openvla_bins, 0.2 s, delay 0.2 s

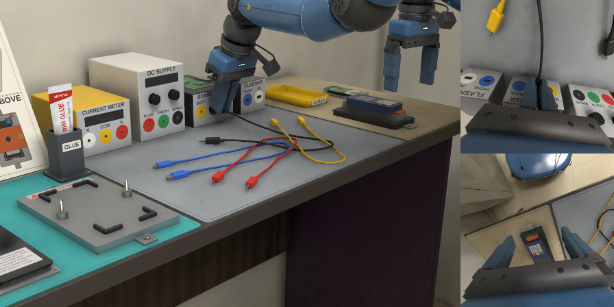R 354 -143 1294, 0 94 34, -83 19 -53, 94. L -19 -102 1356, -24 81 54, -72 23 -66, 11. Base. Camera 400, 0 -94 -33

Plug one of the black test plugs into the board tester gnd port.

128 128 128 128 128 128 255 132 130 124 128 128 128 1 129 128 128
